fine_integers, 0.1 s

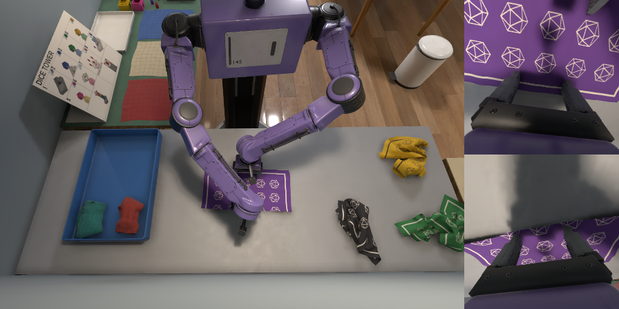R 568 -63 796, -22 3 -97, -13 -99 0, 84. L 435 -46 795, 7 -1 -100, -14 -99 0, 84. Base. Camera 784 -126 1757, -42 2 -91, 9 100 -1
56785,-6296,79648,-30996,2094,3499,8437,43513,-4599,79536,31281,-2185,1091,8436,0,0,0

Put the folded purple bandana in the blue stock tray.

56799,-6300,79433,-30978,2093,3531,7637,43527,-4602,79123,31296,-2196,1080,7637,2,0,2
